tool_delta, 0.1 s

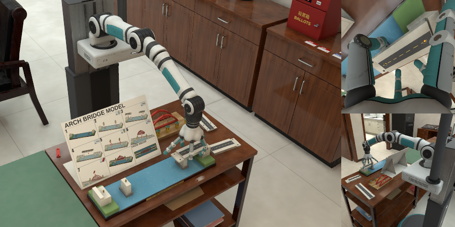R 148 1218 1413, 0 100 0, 60 0 -80, 87, tips 0 -52 147, 109 -36 133, 31 42 147, -30 41 146, -111 -36 131. Base. Camera 1310, 3 58 81, 100 -5 0

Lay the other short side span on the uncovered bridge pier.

R500501491500500500501i504499496m500500500r500500500l498499499 B500500500
